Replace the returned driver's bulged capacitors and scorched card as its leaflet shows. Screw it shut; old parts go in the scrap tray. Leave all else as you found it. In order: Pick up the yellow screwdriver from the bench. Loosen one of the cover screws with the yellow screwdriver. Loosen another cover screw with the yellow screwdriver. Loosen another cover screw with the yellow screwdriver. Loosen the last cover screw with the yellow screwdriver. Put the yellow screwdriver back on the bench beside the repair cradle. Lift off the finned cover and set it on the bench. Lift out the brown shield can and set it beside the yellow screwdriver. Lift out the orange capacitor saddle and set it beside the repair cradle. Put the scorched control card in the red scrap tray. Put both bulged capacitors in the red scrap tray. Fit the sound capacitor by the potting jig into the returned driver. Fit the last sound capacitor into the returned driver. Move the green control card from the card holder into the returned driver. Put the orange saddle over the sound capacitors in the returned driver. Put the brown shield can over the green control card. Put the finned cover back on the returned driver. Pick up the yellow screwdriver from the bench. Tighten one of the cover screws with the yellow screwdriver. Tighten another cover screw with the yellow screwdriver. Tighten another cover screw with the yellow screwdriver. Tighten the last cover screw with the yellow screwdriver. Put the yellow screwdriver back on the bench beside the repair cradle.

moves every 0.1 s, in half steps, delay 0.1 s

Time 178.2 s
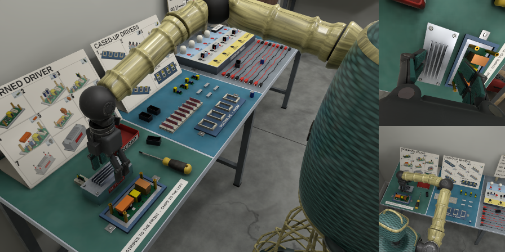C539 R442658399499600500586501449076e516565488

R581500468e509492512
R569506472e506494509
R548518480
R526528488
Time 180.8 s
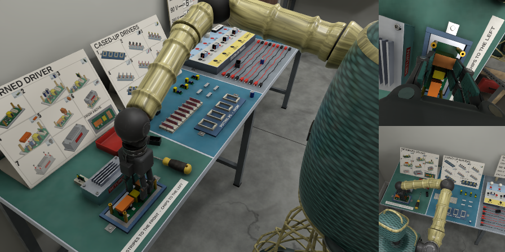C539 R462669391500600500586500449040e517566489

hold
R500500500500500500493
R500500500500500500504
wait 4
R500458500e507480507
R499420509e517458515
R495422549e535458543
R494456593e549476566
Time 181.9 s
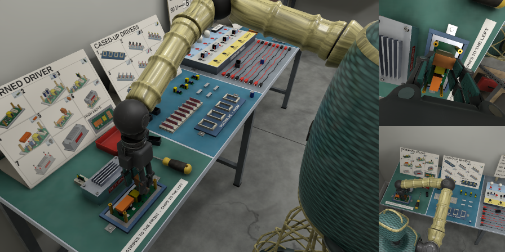C539 R462661392499600500586501449040e518562491

R489486620e557492578
R489508620e553508570
R492540585e533528549
R496570547
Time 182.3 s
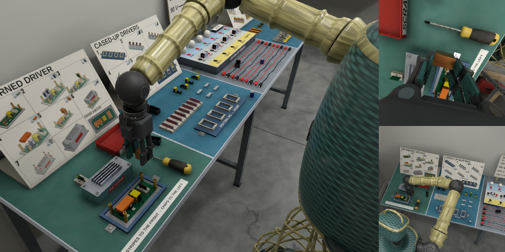C539 R460656415500600499586500449040e530560506

R497576520
R499558506e492532497
R500530500
hold
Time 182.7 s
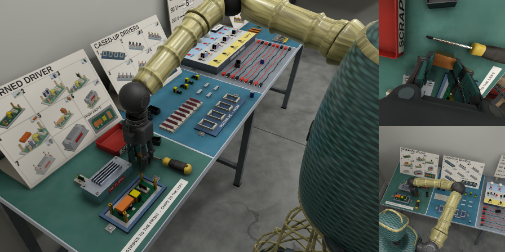C539 R459670421500600500586500449040e530567508

hold
hold
R501500498500500500510
R501500498500500500508
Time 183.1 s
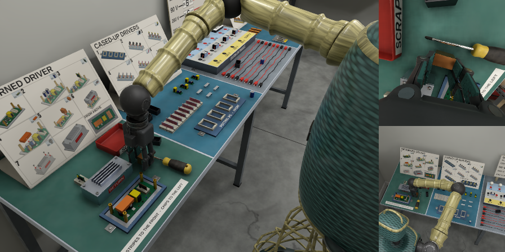C539 R460671421500600500586500449040e530568508

hold
hold
hold
hold
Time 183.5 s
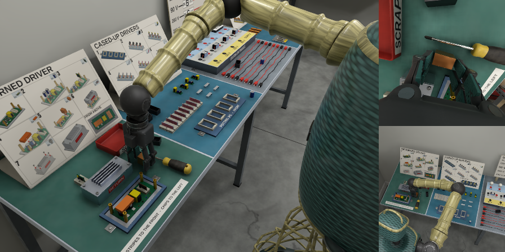C539 R460671421500600500586500449051e530568508

hold
hold
hold
R499462494
R496430483e501462494
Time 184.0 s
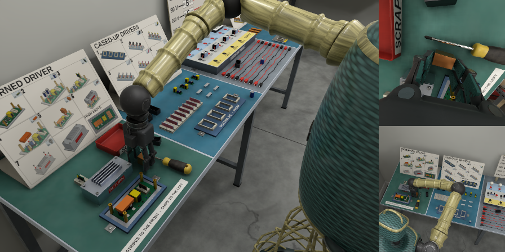C539 R460671421500600500586500449049e530568508

R494434445e484470473
R491464405e458486443
R485486384e443496422
R485496380e441502414
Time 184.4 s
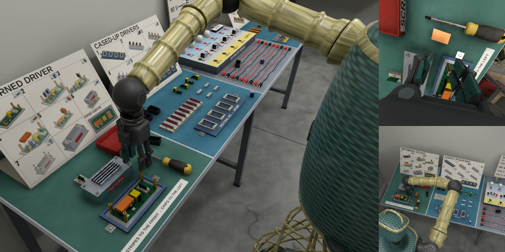C539 R458659407500600500586500449049e526562502

R487500384e445506414
R489502389e452508418
R490516414e463516435
R494534442
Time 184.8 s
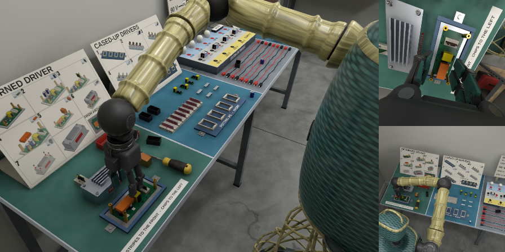C539 R455659383500600500586500449049e514563483

R497542475
R500538493
R500522500
R500508500
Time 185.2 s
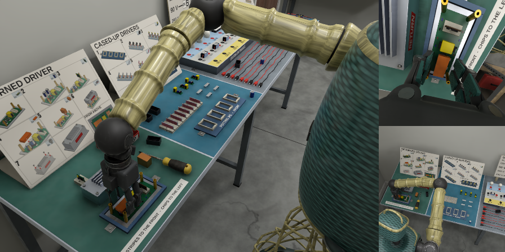C539 R454668378500600500586500449049e510567476

hold
hold
R500498500500500500470
hold
hold
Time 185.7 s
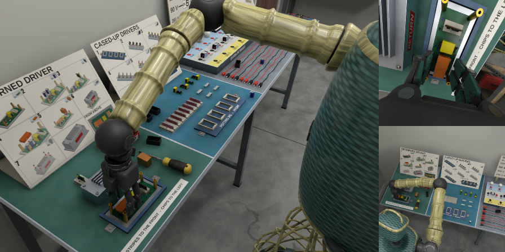C539 R454668377500600500586500449045e510568476

hold
hold
R500500500500500500493
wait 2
R493468496e502492501
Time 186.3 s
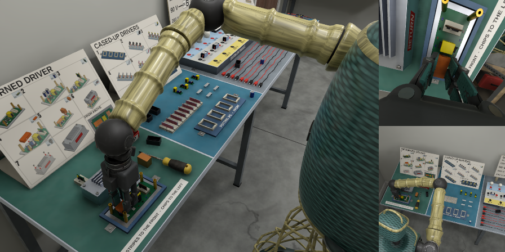C539 R454668378500600500586500449025e510568476

R480440487e500480493
R445452471e485488460
R413486451e470514427
R399508442e465532412
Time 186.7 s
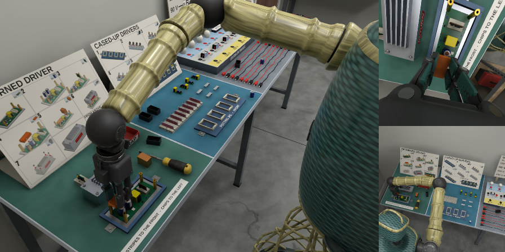C539 R449659375500600500586500449025e509565473

R406518446e470536415
R437538465e478542437
R465562481
R485566493
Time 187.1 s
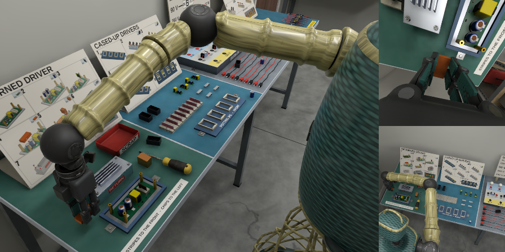C539 R431663364501600500586499449025e502573455

R496554500499500502500
R503528499
R503510499
hold
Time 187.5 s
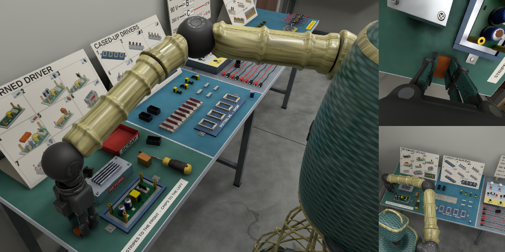C539 R429674363500600500586500449025e501579452

hold
R500500500500500500510
R500500500500500500507
hold
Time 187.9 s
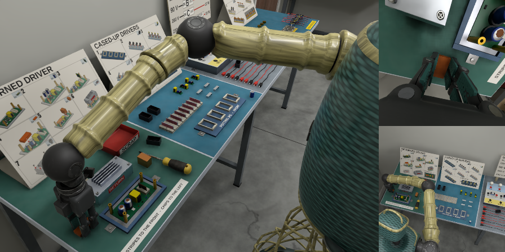C539 R429674363500600500586500449028e501579452

hold
hold
hold
R503458502500502500500e502480508
R507418507500510500500e506458520
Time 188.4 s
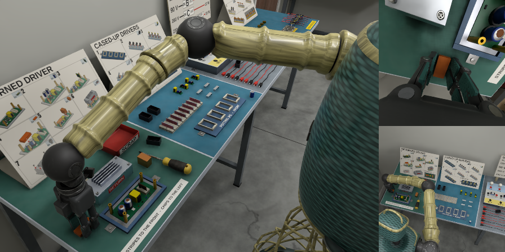C539 R429674363500600500586500449032e501579452

R529416525500536500500e516440546
R551444543500562500500e524442564
R562474555499578497500e528448569
R565492559499584497500e529458567
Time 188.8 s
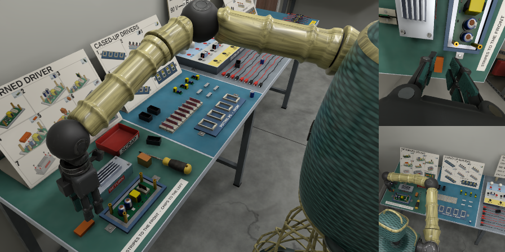C539 R434660368499600500571501430032e504568461

R567500558501586498500e529464563
R568500557499586497500e534462566
R567500558499586497500e535464562
R567500558499584497500e537462558
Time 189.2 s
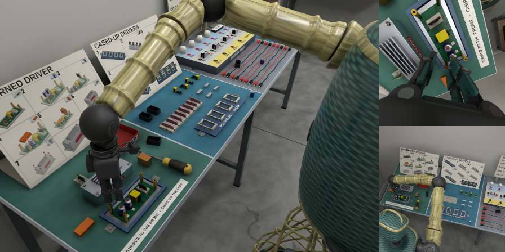C539 R448659380499600500517500401032e511559475

R562500552499578497500e533466549
R552502544501566498500e530470540
R537516532501546498500e517488525
R522528518499528497500e506506513
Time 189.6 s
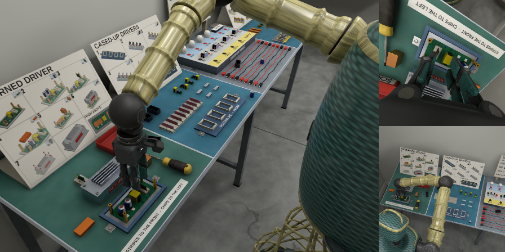C539 R461659392499600500461499408032e518551486

R507522507
R503508502501504498500
hold
R500498500
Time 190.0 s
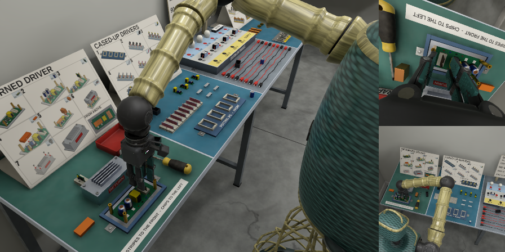C539 R464663394500600500449500414032e519552488

hold
hold
R501500498500500500487
hold
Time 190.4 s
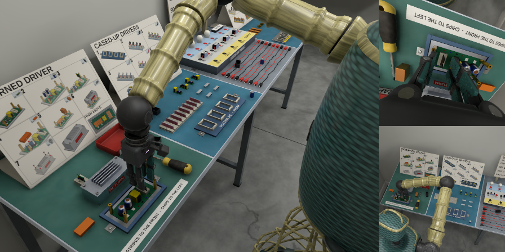C539 R464663394500600500449500414032e519552488

R500500500
hold
hold
hold
R500508500
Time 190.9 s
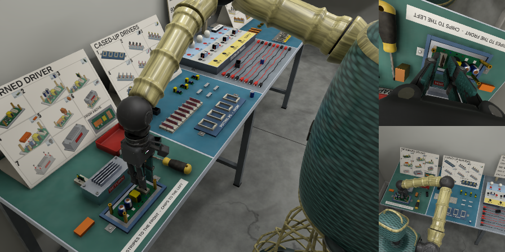C539 R464663394500600500449500414019e519552488

R500522500
R500532500e494520499
R500534500e494524501
R500538500
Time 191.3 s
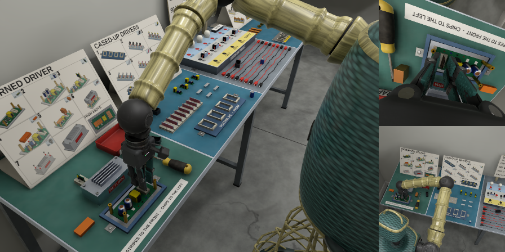C539 R464665394500600501449501414019e518553487

hold
hold
R503496499
hold
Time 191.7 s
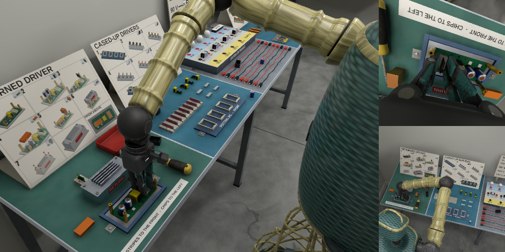C539 R464670394500600500449500414019e517556487

hold
R500500500500500500481
hold
hold
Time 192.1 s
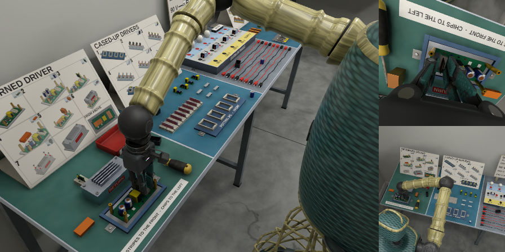C539 R464669394500600500449500414013e518556487

hold
hold
R500500500
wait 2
R499462502500498500500
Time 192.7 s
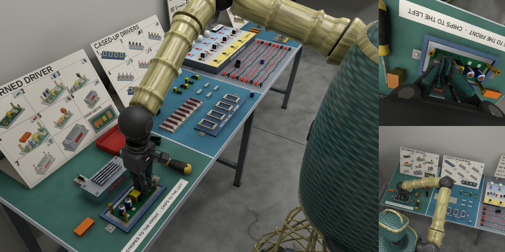C539 R464669394500600500449500414004e518556487

R496426510500492500500e520462517
R483420539500472500500e531472538
R470442571500452500500e535490550
R455470595500436500500e537510558
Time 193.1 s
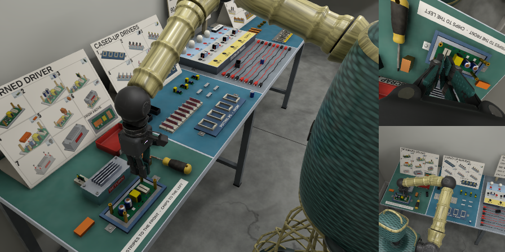C539 R462656399500600500462500407004e521550491

R452490604500426500500e534526559
R451500609500420500500e532532555
R451500609500422500500e532528551
R451502609501422503500e529528544
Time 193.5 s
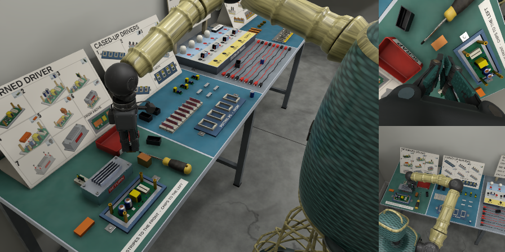C539 R451654422501600499516499401004e529554503

R451500609501422503500e528530541
R451500609502422501500e524528534
R454504604502424501500e517526525
R458508590501434503500e513526520
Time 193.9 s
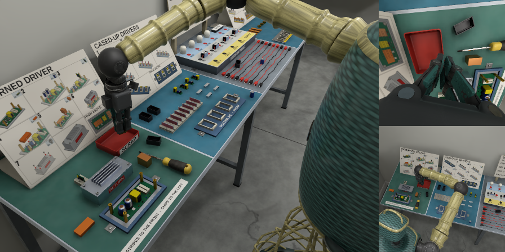C539 R441654445501600499567499426004e535561512

R467518572501446503500e508528514
R480532544502468501500e501524506
R492540516502488501500e496522500
R498528499502496501500e495512497
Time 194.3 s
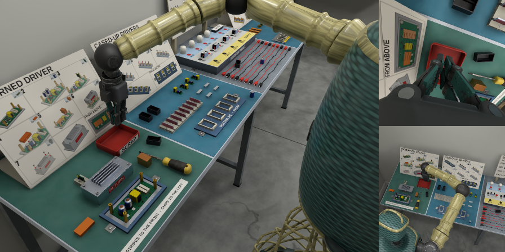C539 R435659459501600499587499451004e536567515

Re500504500
R501498498
hold
R500504500
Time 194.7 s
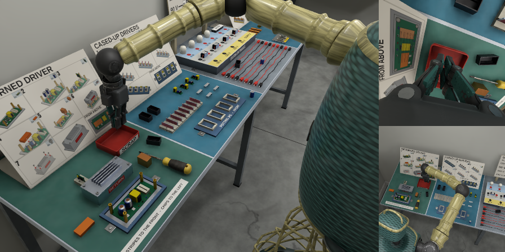C539 R435661458500600500588500452004e536569515

R503520499
R504538500
R503544499
R500536500e499526502
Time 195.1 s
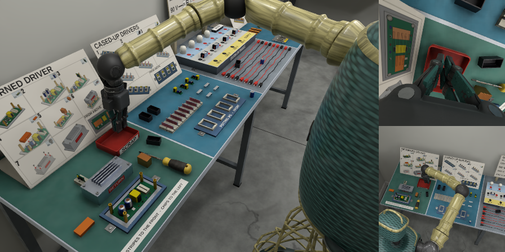C539 R435667459500600500588500452004e536571515

R501518498e501518503
Re498502499
hold
R500500500
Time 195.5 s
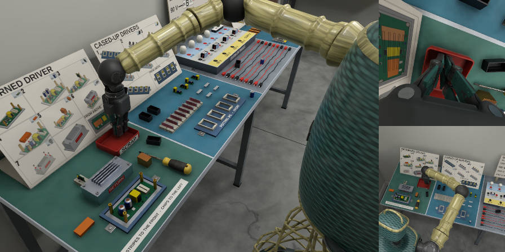C539 R436670458500600500588500452004e535574515

R500500500500500500514
R500500500
hold
hold
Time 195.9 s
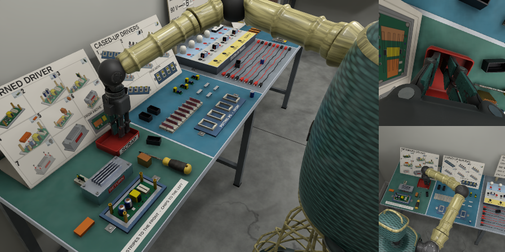C539 R436670458500600500588500452020e535573515

hold
hold
hold
R499460497500500500512
R503426488e508460503
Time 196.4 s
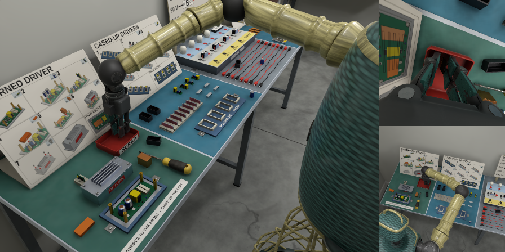C539 R436670458500600500588500452020e535573515

R511428448e498460492
R523464406e482476477
R524488383500502500500e470484465
R526498379e466492460
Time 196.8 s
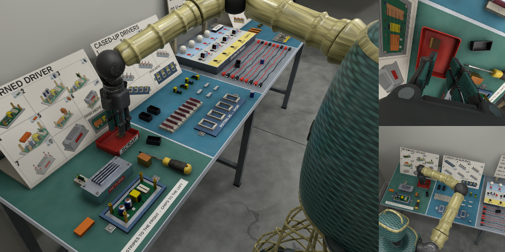C539 R439658445500600500588500452032e534566513

R528498379e461490452
R528498379e461492450
R528500379e458492443
R528500379499502497500e459496441
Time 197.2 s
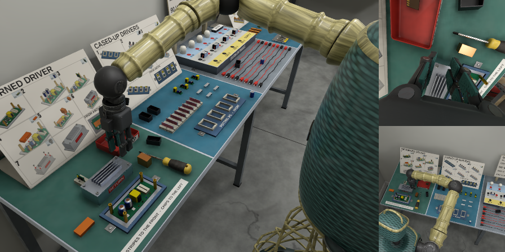C539 R445658419499600500587500451032e526564503

R527498380e459494437
R527500380500502500500e460498435
R526500382e461500434
R526506389e465504436
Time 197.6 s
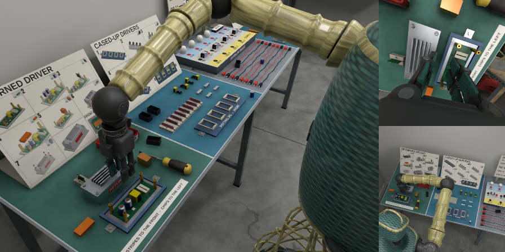C539 R450658393500600500587500450032e517562489

R520528416e470516446
R512550446e478528463
R505554477498502499500e487530480
R501546494e494524494
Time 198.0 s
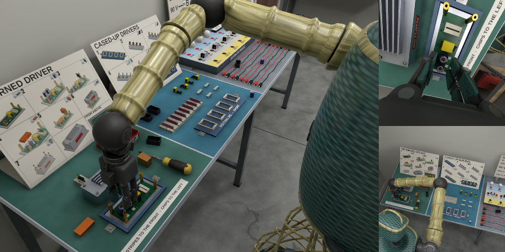C539 R454665377500600500587500450032e511565477

R500524500499500502500e499514502
hold
hold
hold
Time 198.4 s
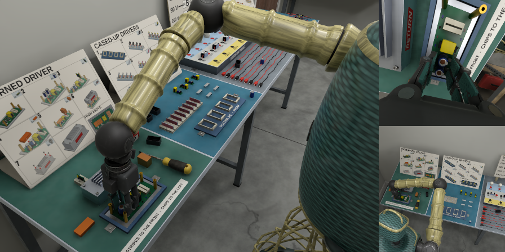C539 R454669377500600500586500449032e510569476

R500500500500500500481
hold
hold
hold
hold
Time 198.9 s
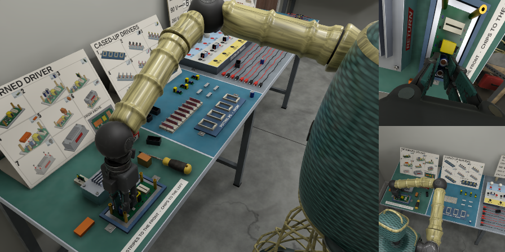C539 R454669377500600500586500449019e510569476

R500500500500500500493
R500500500500500500504
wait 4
R501462503
R498428511e512460515
R486420541e523460535
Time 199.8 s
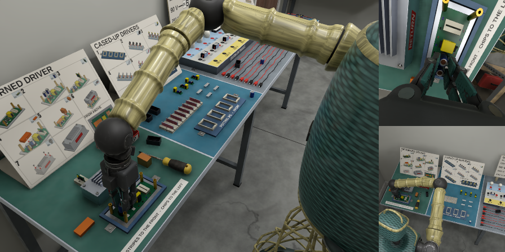C539 R454664378499600500586500449019e510567476

R477442575e529476551
R467468602e535486562
R465492610501498498500e535500562
R464500612e534508559
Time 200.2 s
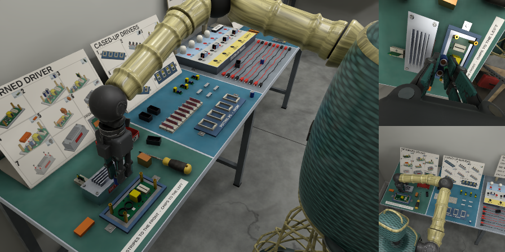C539 R449654395500600499586500450019e516561486

R462502613500498500500e533510556
R465500613e532506551
R464500614502498501500e533508549
R464500612e530510542
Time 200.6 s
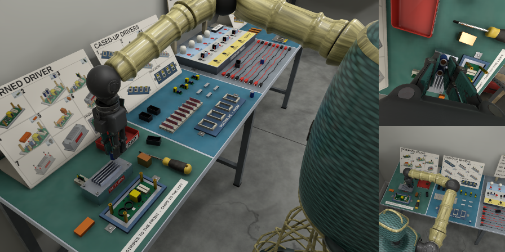C539 R441654419500600499587499451019e523563498

R464502607e526508535
R469508596e521514530
R476516577502498501500
R486530545
